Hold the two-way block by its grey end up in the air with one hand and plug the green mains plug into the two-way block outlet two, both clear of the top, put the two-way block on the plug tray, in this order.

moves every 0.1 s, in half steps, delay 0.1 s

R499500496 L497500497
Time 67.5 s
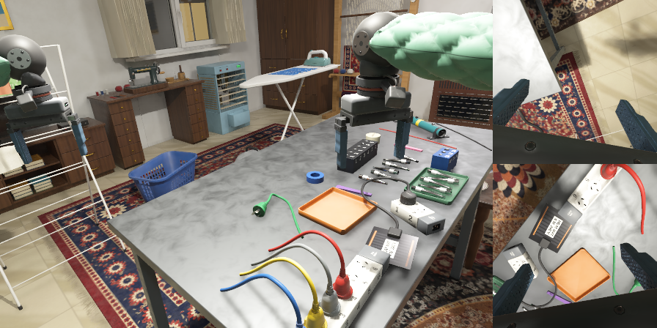C524 R555565388500600500402500481110e599522269 L386559414500600500402500481110e284523340

R499504496 L497504497
R499516496e501528514 L498516498e512518508
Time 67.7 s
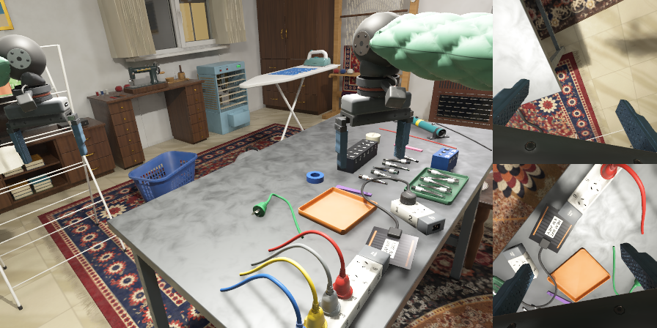C524 R555566388500600500402500481110e599522269 L386560414500600500402500481110e284523340

R497530497e502544516 L500532498e512534508
R497544497e501552514 L500546498e512544508
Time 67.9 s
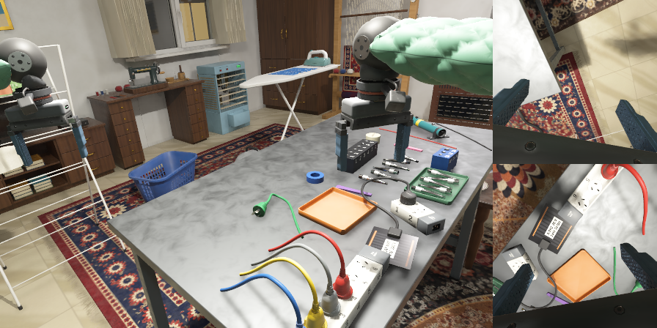C524 R555569388500600500402500481110e599526269 L386563414500600500402500481110e284526340

R499548496e501552514 L498548498e510546508
R499544496e501552514 L497546497e510546506
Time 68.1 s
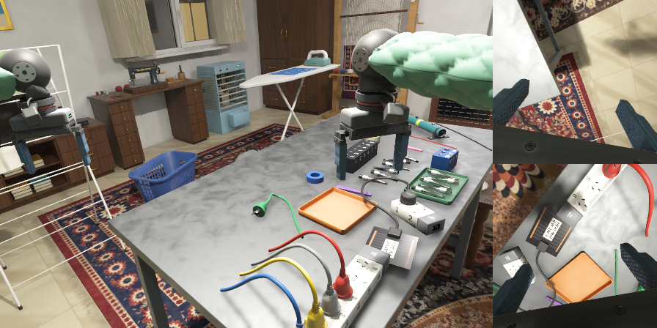C524 R555575388500600500402500481110e599530269 L386569414500600500402500481110e284531340

R499538496e501552514 L499540496e512542506
R499538494e501556514 L499538496e512542508
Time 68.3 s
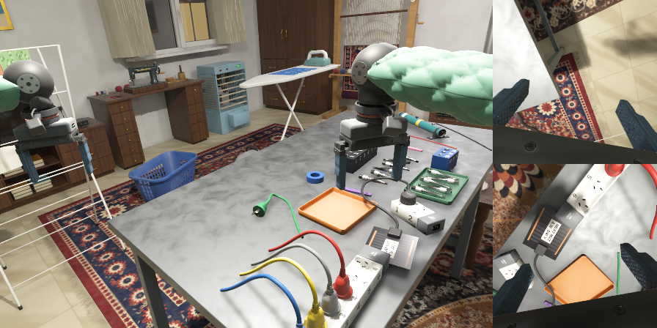C524 R555579388500600500402500481110e599534269 L386573414500600500402500481110e284535340

R499542496e502556516 L498542498e512544508
R500542498e502554516 L498542498e512544508
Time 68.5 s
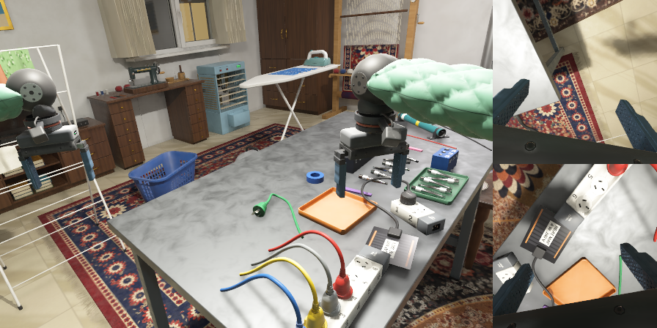C524 R555583388500600500402500481110e599539269 L386578414500600500402500481110e284540340

R499538496e501552514 L498538498e512542506
R497536497e501554514 L500538498e512542506
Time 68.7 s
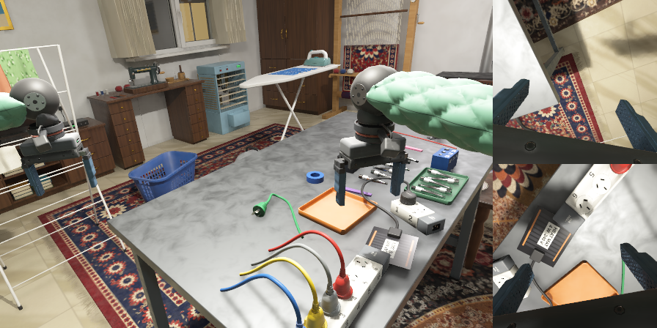C524 R555588388500600500402500481110e599543269 L386582414500600500402500481110e284545340

R497532497e502554516 L499534496e512540506
R499522496e502544516 L499522496e512528506
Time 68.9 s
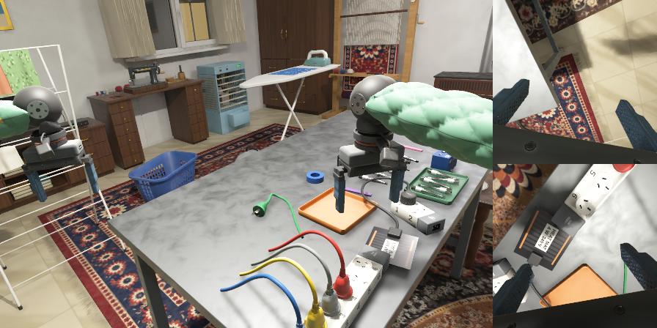C524 R555592388500600500402500481110e599548269 L386586414500600500402500481110e284549340

hold
hold
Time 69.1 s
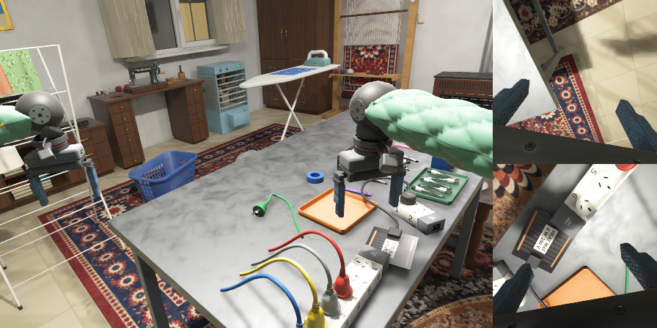C524 R555593388500600500402500481110e599550269 L386587414500600500402500481110e284550340

hold
L498502498
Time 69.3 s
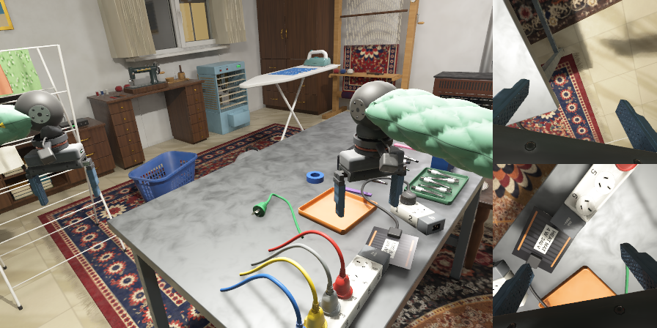C524 R555593388500600500402500481110e599550269 L386587414500600500402500481110e284550340

hold
R502500498500504502500 L504502499
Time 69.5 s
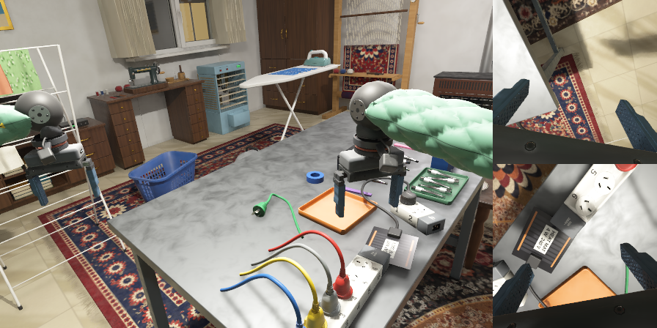C524 R555593388500600500402500481110e599550269 L386587414500600500402500481110e284550340

R508502500499516506500 L519504502504504499500
R515502503498526509500 L534504505506506499497
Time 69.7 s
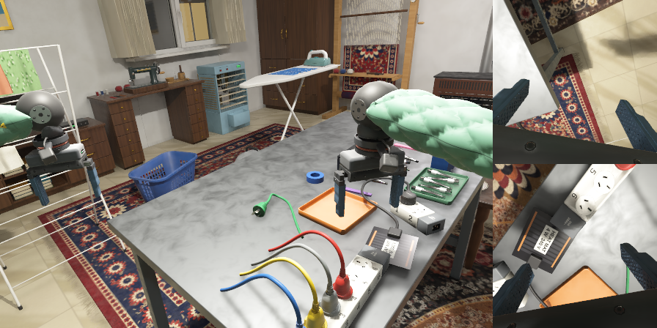C524 R556593388497600499401497487110e599550269 L388587415500600501402500482110e285550341

R517504504498532511500 L545504506506508499500
R518504506496534511497 L549504509508510498497
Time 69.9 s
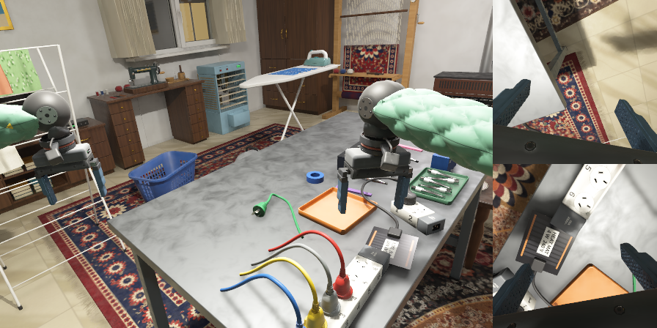C524 R558593389493600499400493499110e599550269 L392587416501600503401501485107e289550342

R520502506496534511500 L549504509508510498500
R517502504496534511495 L547502508508508498497
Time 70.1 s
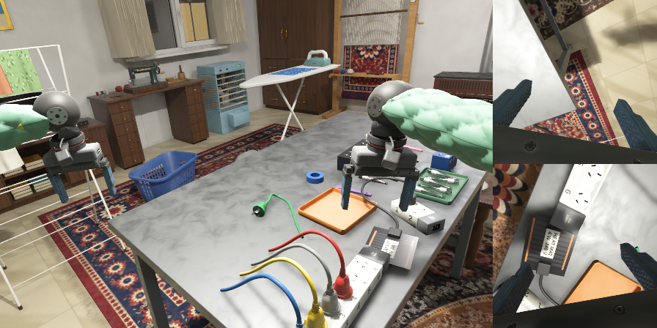C524 R560594390489599498401489512107e599550269 L398588417501600506401502489104e292550344

R517500504499534513500 L549502509508508498500
R517502504499532513500 L549502509508508498497
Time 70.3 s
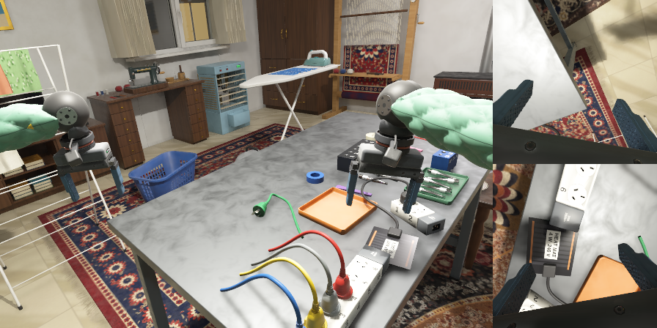C524 R562594391484599499404484525105e599550268 L404588418502600508400503492101e296550346

R520502506498534511500 L551504507508510498500
R518502508496534511500 L551504509508510498497
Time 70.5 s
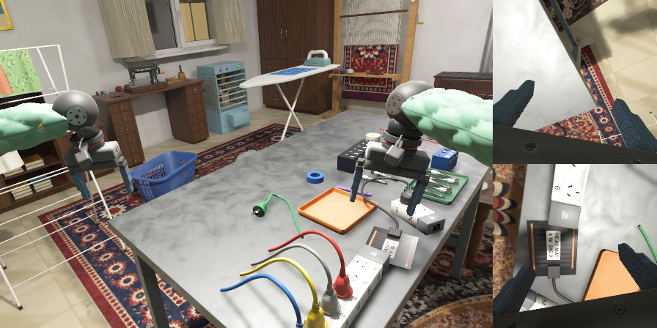C524 R564594392479598500409481537105e599549267 L409588419503599511400503496098e300550348

R518500508497534513500 L549504509508508498500
R518502506498534511496 L549504509508508498497
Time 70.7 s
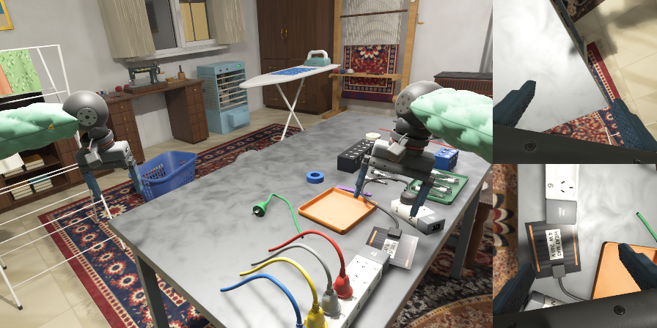C524 R566594393475597502416477549105e599550267 L415589421503599513400504499095e304551350

R518502506498534511500 L549504507508510498500e551498515
R518502506497534513494 L549502507508510498497
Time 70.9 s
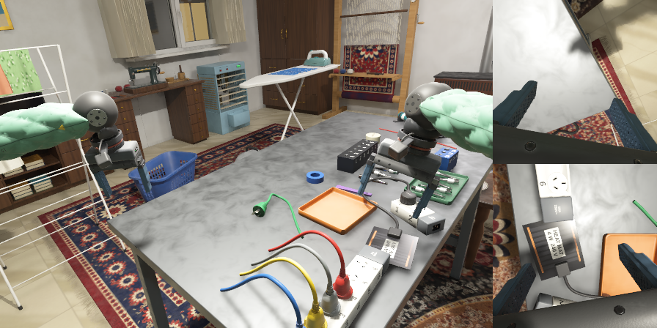C524 R569594394471596504424474560105e599549266 L421589422504599516400504503092e309550351

R518502508497534513500 L551502509508508498500
R520500508498534511500e499500506 L551502509508508498497
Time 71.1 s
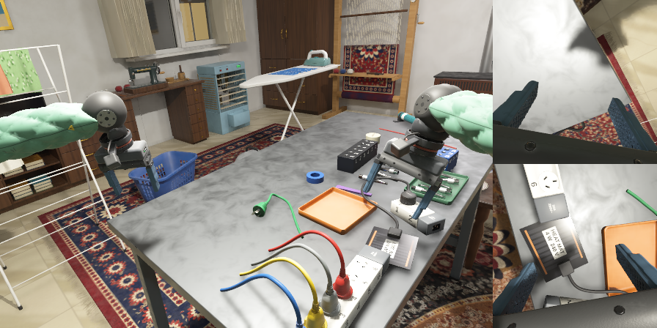C524 R571594396467594507434472570099e599549265 L427589424505598518400504506089e313550352

R518502508498534511500e499498504 L549504509508510498500
R518500508498534511497 L547504510508510498497
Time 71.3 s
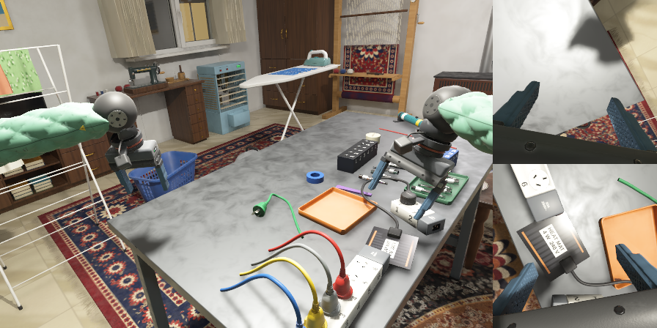C524 R573595397464593511445470578099e599547264 L432590425506598521401504510086e317550353

R520502508497534513500 L551504509508508498500
R520502508497534513500 L551504507508508498497
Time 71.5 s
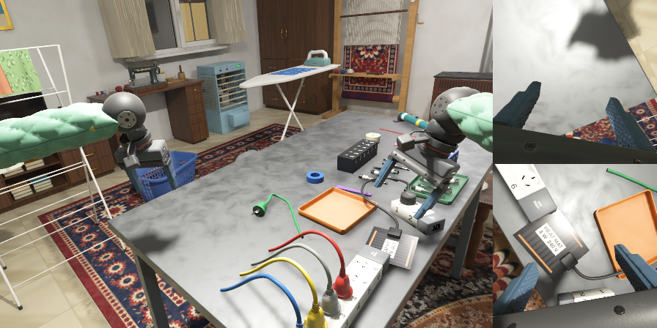C524 R575595398461591514457469585096e599546263 L438590426508597523401505513083e322550354

R521502510498534511500 L551502507508510498500
R518502508498534511497 L547502510507510496497
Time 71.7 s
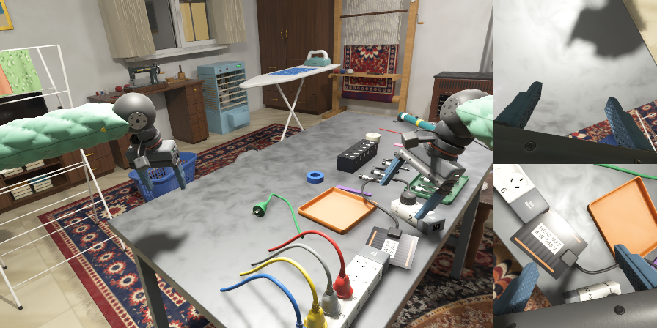C524 R578595400460590518470468590096e598546262 L444591428509596525402505517080e326551355

R518502508498534511500 L549504509508508498500
R521502510498534511500 L549506509508508498497
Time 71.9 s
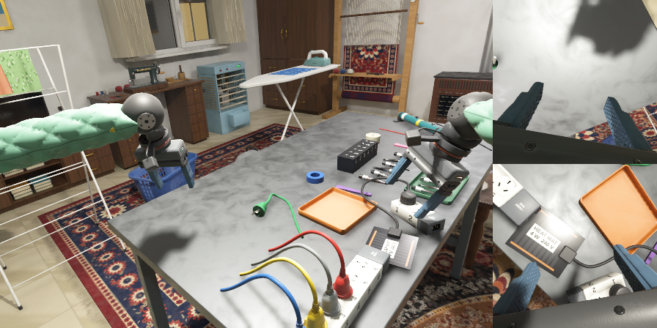C524 R580596401458588523484468593093e598545261 L449591429510596528402505520077e331551356

R520502508497534513500 L551504507508510498500
R521504510497534513497 L549504509508510498497
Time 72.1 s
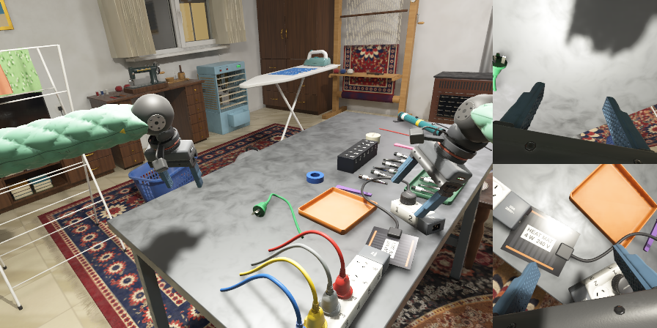C524 R583596402457586527498469595093e598544260 L455591430512595530403505524074e335552357

R521504510498534511500 L551506507508508498500
R520506508498534511500 L549508507508508498500
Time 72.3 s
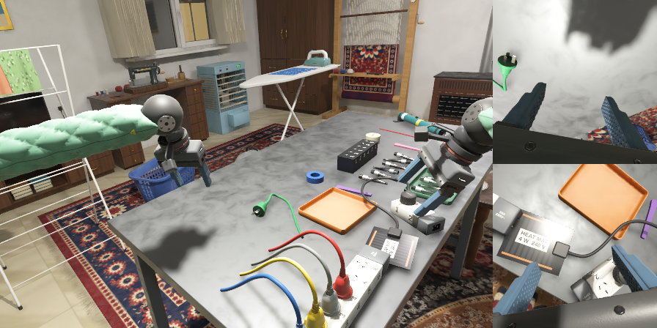C524 R585597404457585532512471595090e598543259 L461592432513594532404504527071e340552357

R520504508498534511500 L549506507508510498500
R520506508496534511497e498496511 L549506507508510498494
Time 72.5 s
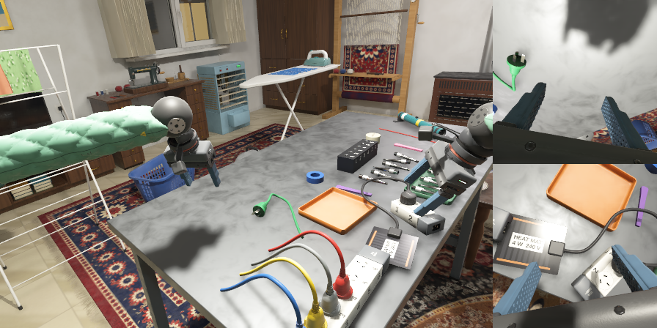C524 R588597405458583536526472593090e598542258 L466593433515593534405504531071e344553358

R520506508497534513500e498496511 L549508507508508498500
R520508508499534513500 L549508509508508498500
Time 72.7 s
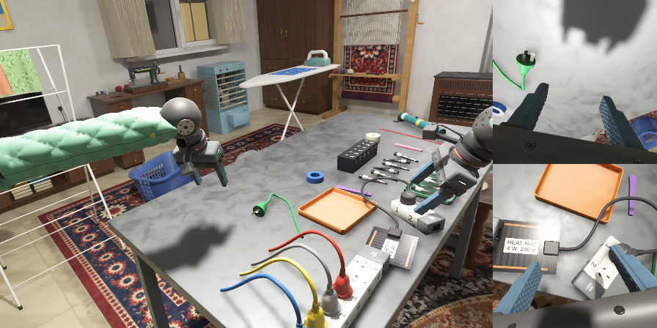C524 R590598406459582540539476589087e597540258 L472594434517592536406504534065e349553358

R520510508498534511500 L549510509508508498500
R520508508498534511497 L549510507507510496495
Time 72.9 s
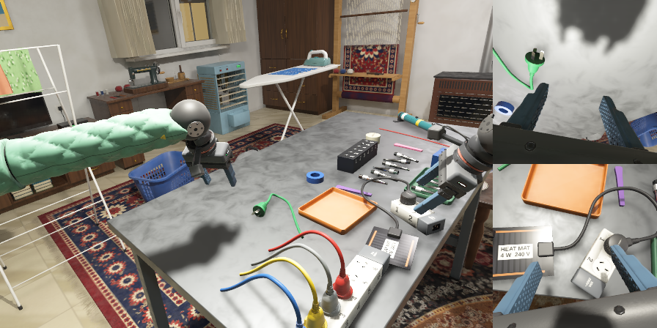C524 R593599407461580545551478583087e597538257 L478595435518591538407503537065e354554358

R520510508498532511500 L547510508508510498500
R518512506496532511500 L547512508508508498497
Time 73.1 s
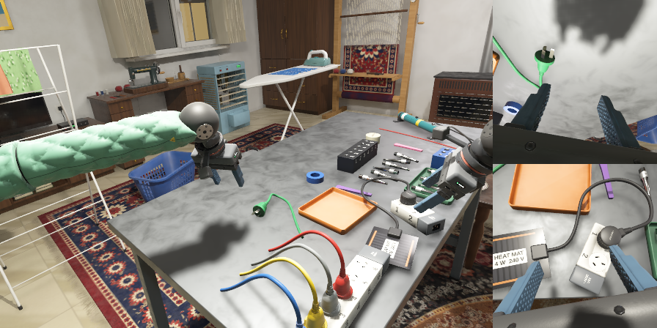C524 R595600408464579549562482576084e596537257 L483596437520590539409503541060e358556358

R518514506497534513500 L549514507508508498500
R516516507499536513497 L547518508508510498497
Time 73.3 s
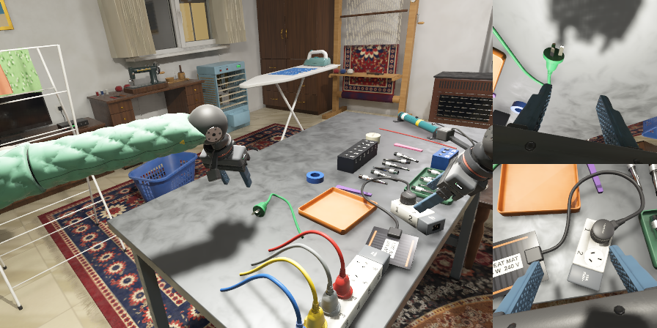C524 R597602409466578552572486568084e596536257 L489597438522589541410502544057e363557358

R515518505498536511500 L545520506508510498500
R513518503496534511500 L540524505508508498497
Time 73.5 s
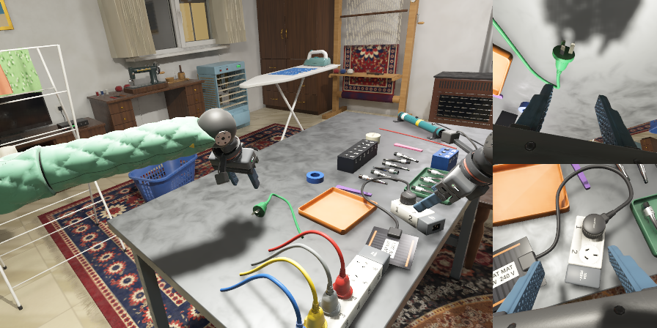C524 R599604410470577556582490557081e595533257 L494600439524587542412501547054e367559358

R511520504496532511500e500500516 L536528504508508498500
R509524502498532511497 L530530504506506499497
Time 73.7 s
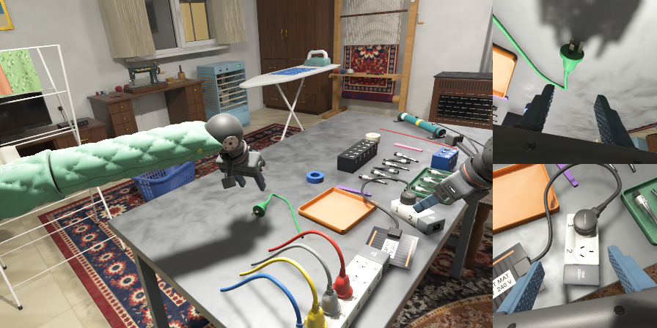C524 R600607411474577558588495547081e594532257 L498603440525586544413500550051e371561358

R506526501500526508500 L517530502
R504522499499520506500 L508526498502502498500
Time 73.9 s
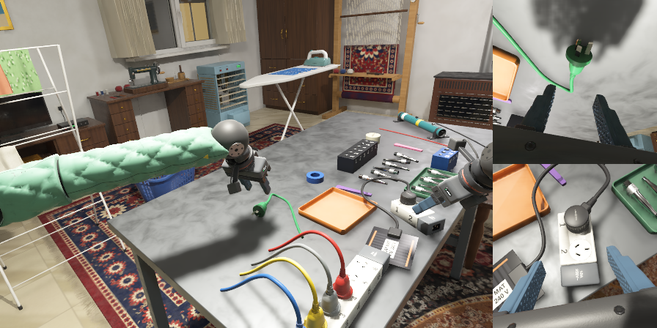C524 R601610411477576560593499537078e593530258 L501606440526586544414500551048e373562358

R500512498
R498502498 L498502498
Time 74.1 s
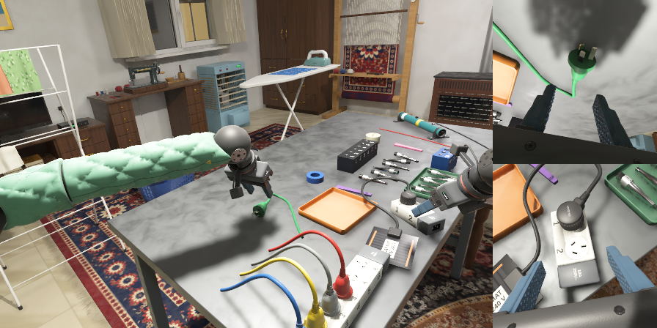C524 R602611412479576561594500533078e593529258 L501608441527585544414500551048e372564358

hold
hold
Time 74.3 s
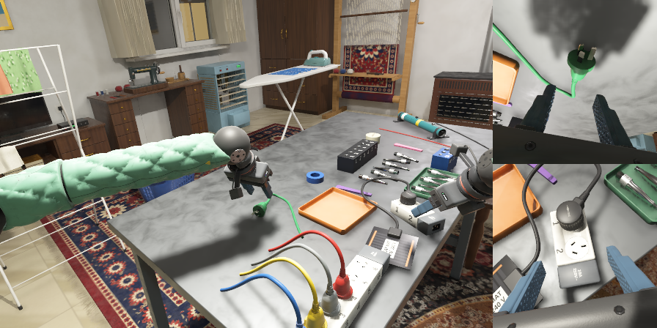C524 R602611412479576561594500533078e593529258 L501608441527585544414500552048e373564358

hold
hold
R495498497 L495498495
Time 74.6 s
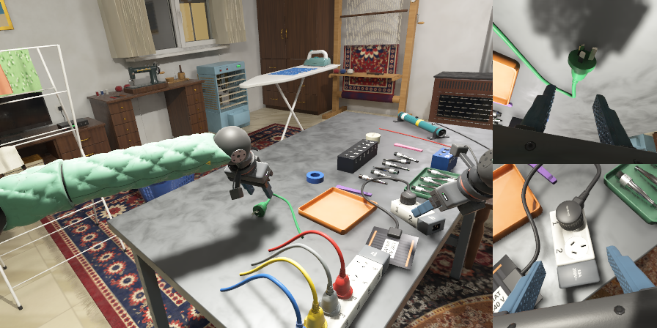C524 R602611412479576561594500533078e593529258 L501608441527585544414500551048e373564358

hold
R497498497
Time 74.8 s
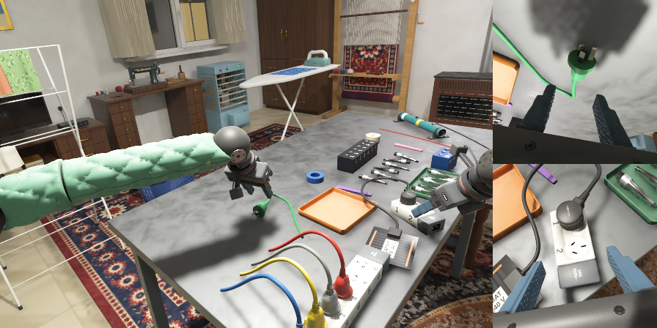C524 R601611411479576561594500533078e593529258 L501608440527585545414500551048e372563358

hold
hold
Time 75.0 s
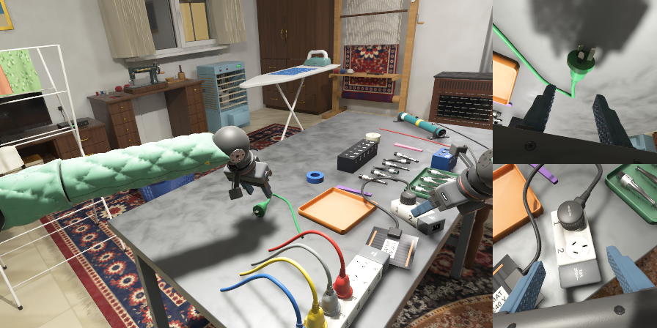C524 R601611411479576561594500533078e593529258 L501608440527585545414500551048e372563358

R495526503 L500528502
R492550510 L502554508
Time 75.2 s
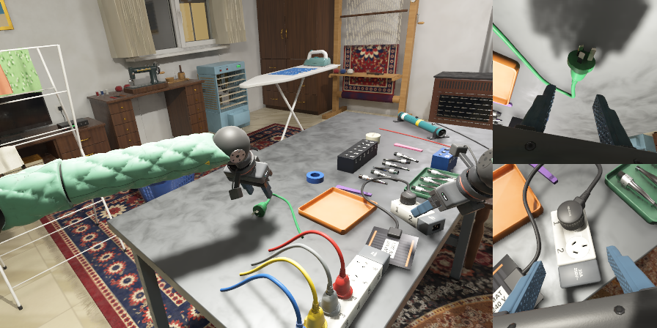C524 R601613412479576561594500533078e593530259 L501610440527585545414500551048e372565358

R494554512 L504556509
R497538507 L501540504
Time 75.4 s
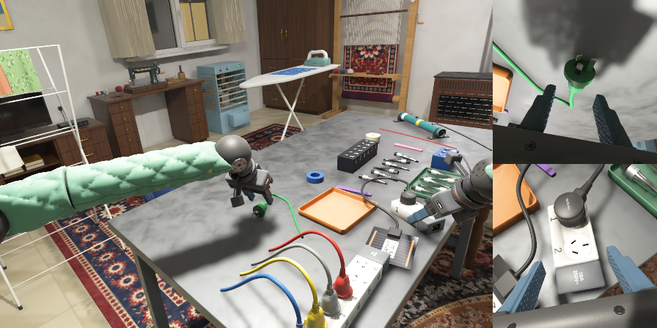C524 R600620414479576561594500533078e594533261 L501617442527586544414500551048e374568359

R496516501 L500518498
R497502497
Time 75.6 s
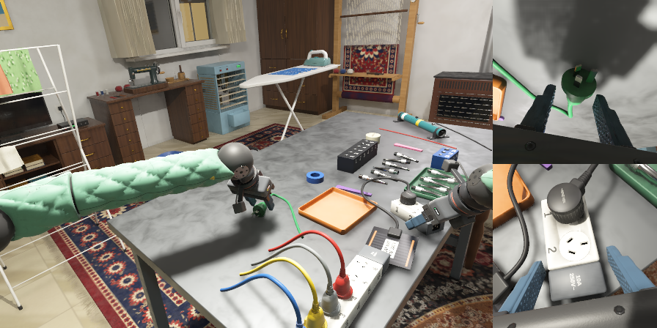C524 R600622414478576561594500533078e595535262 L502619442527585544414500551048e374569359

hold
R500500498500500500460 L498500498500500500475
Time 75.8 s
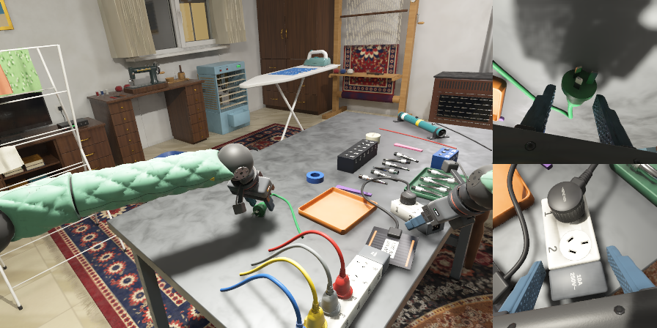C524 R600622414479576561594500533078e595535262 L502619442527585545414500551048e374569359

R500500498498500500460
R498498498500500500460
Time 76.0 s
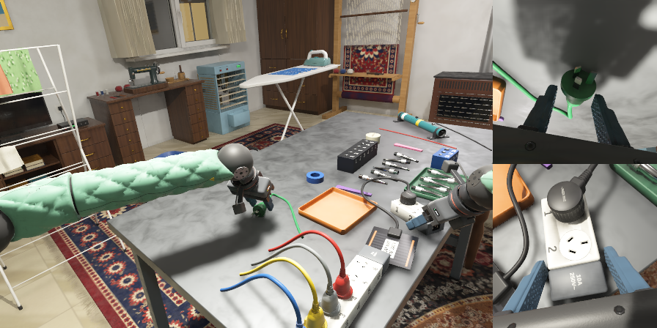C524 R600622414478577560594500533055e595535262 L502619442527585544414500551024e374570359

R498498498500500500460
R498494498500500500490 L495500497500500502500
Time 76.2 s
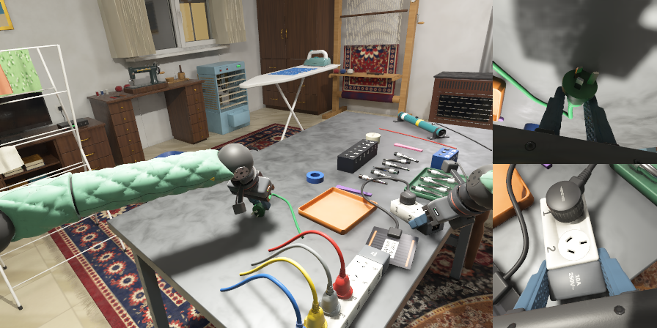C524 R600622414478577560594500533055e595535262 L502619442527585544414500551024e374570359

R497478497500496500490 L486500491495500505500
R493460497502492498490 L476502485487500507500
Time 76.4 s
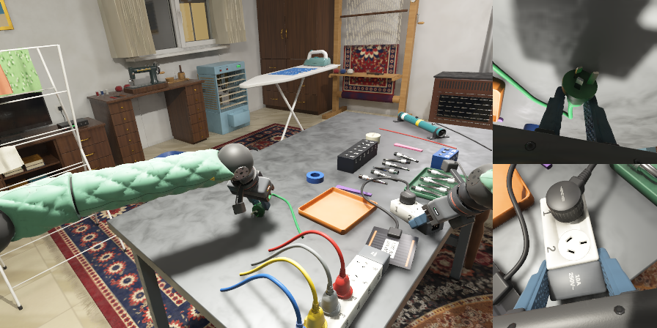C524 R600621414478577560594500534054e595534262 L501619442525587543414499552024e374569359

R487452497502482498500 L465502479482500510500
R480454494500472500500 L458502477476500514500
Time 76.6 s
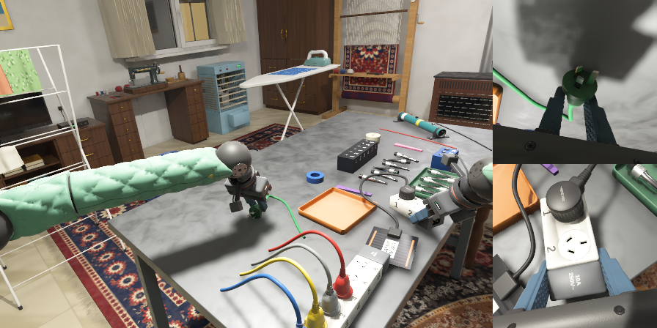C524 R599615414475577559592499540054e595534261 L497620440522590537414500552024e372569359

R476458493500466500500 L455502473475500516500
R470460495500466500500e511536520 L455502471473500518500
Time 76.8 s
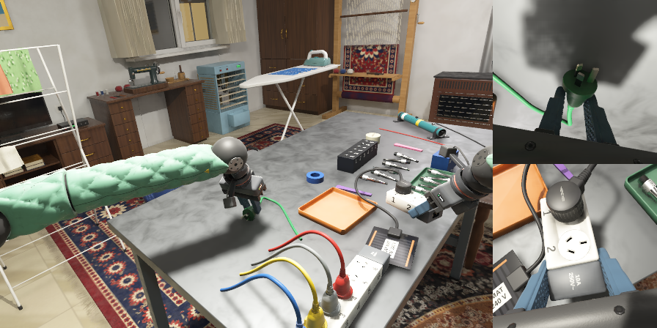C524 R596611413468577555586499551054e596538260 L492620437517594528414500551024e372568359

R462462494500466498500e509534523 L451502472473500518500
R457468491500466498500e510536526 L451502472473500516500
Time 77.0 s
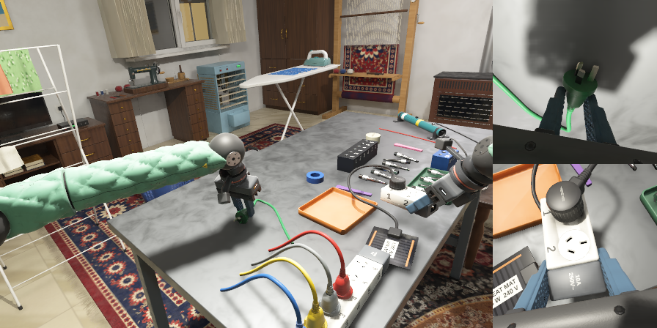C524 R592607413462578550578499562054e597540261 L487620434510598518414500552024e371568359

R455474492500466500500 L453502474473500516500
R453478492500466500500 L453502472473500516500
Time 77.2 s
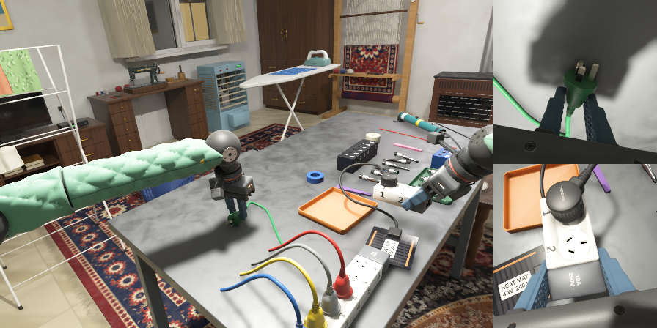C524 R588604412456578544569499572054e597542262 L482620431505600508414500552024e371568359

R453482492500466500500 L455504471473500516500
R449482491498464498500 L451502472473500518500
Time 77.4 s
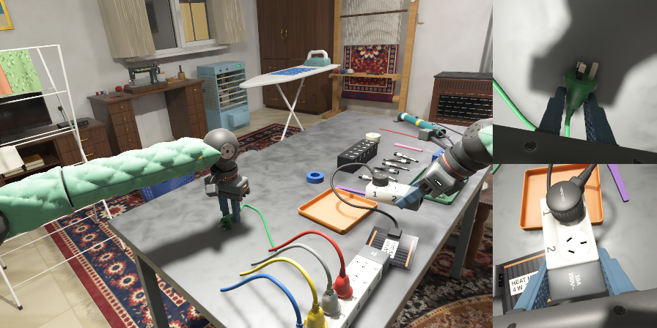C524 R583602411451578538559499580054e598545264 L477621428499600498414500552024e371569359

R449486491498466498500 L452502470473500518500
R449490491500466500500 L450502470473500516500
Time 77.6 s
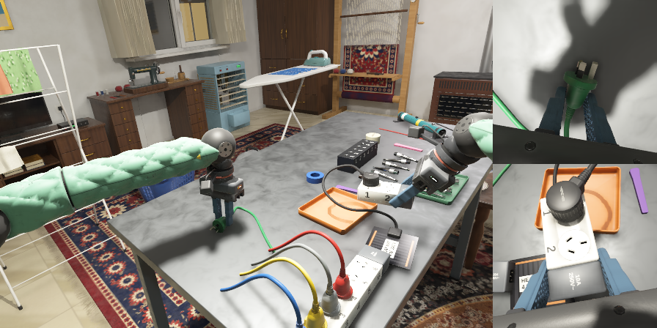C524 R577601410447579530548499588054e599548267 L472621425492599487414500552024e371569359

R449490491500466500500 L453504472475500516500
R450490489498466500500 L455504471475500516500
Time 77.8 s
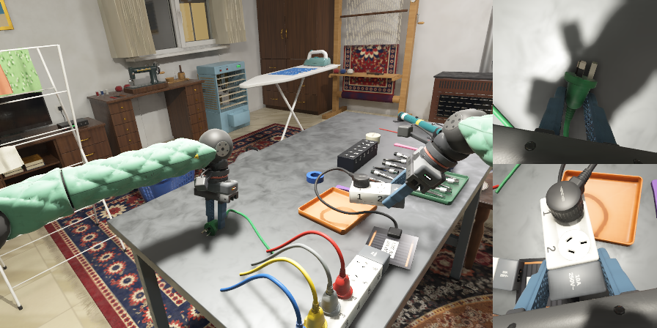C524 R571600410444580523536499593054e599552270 L466621422487597478414500552024e371570359

R457492489500470500500 L457502475477500516500e528504496
R463494490500476500500e505556540 L463502480480500513500e527492494
